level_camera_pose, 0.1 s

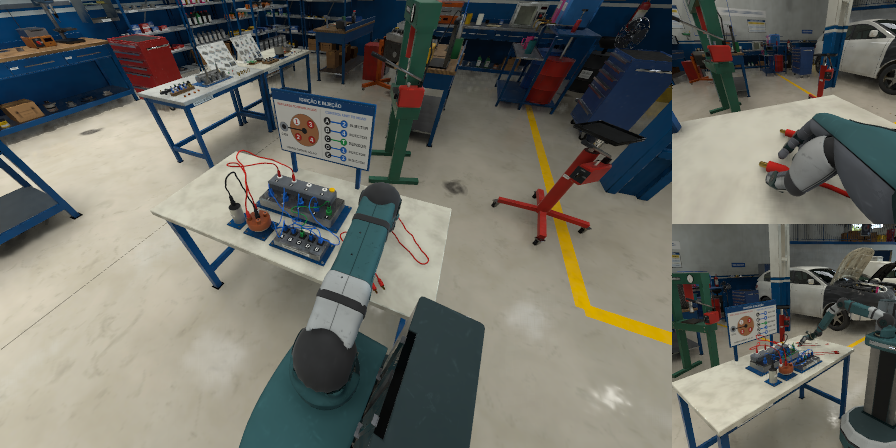R 224 805 818, -30 75 59, 90 1 44, 13, tips 15 27 125, 15 67 125, 6 44 74. Base. Head -61 46. Camera 1626, 0 72 69, 100 0 0
R556701455470575559590501544013t500500500i500500500m500500500 B500500500 E500500

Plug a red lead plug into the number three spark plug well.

R556703455471575560590500544013i500500501
